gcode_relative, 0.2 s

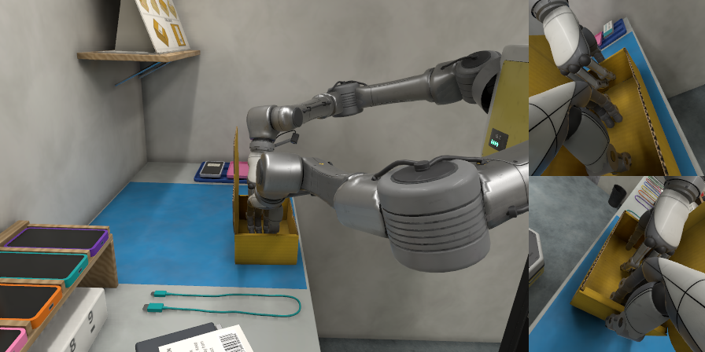R 621 -187 891, -1 -20 -98, 8 98 -20, 4, tips 16 37 134, 25 56 135, 6 59 133, -11 61 130. L 615 -51 874, 0 0 -100, -27 96 0, 48, tips 13 -19 133, 25 -83 135, 6 -83 135, -11 -84 131. Base. Camera 633 732 1316, -1 -94 -34, -100 0 3

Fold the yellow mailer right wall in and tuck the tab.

T1 G91 G1 X7.8 Y3.9 Z-0.3 A-0.1 B0.0 C-0.2 S0.0
T2 G91 G1 X8.3 Y4.0 Z0.5
